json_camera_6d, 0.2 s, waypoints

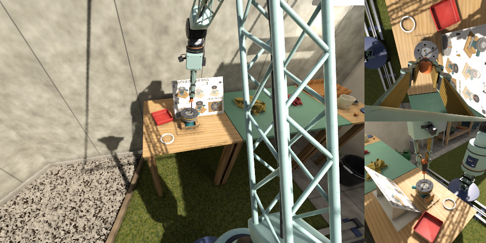R 65 -185 901, 0 74 67, 9 -67 74, 31. Base. Camera 778, 0 -74 -67
{"arm": {"position": [0.065, -0.185, 0.901], "rotation": [-0.996, -0.061, 0.071, 0.093, -0.667, 0.739], "gripper": 0.031}, "base": [0.000, 0.000, 0.000]}

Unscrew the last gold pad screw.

{"arm": {"position": [0.065, -0.195, 0.890], "rotation": [-0.995, -0.063, 0.072, 0.096, -0.667, 0.739], "gripper": 0.022}, "base": [0.000, -0.001, 0.000]}
